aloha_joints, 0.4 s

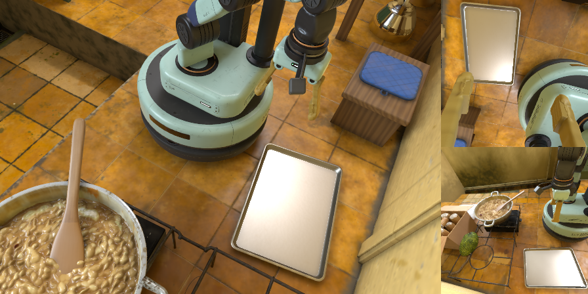R joints -65 30 42 0 108 65, 192 289 453, 0 0 -100, 0 -100 0, 100. Torso joints 53. Camera 659 366 924, -52 -23 -82, -50 86 8
[-1.141, 0.523, 0.741, 0.000, 1.879, 1.141, 1.00, 0.053]

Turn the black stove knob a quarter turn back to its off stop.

[-1.141, 0.545, 0.675, 0.000, 1.921, 1.141, 1.00, 0.010]
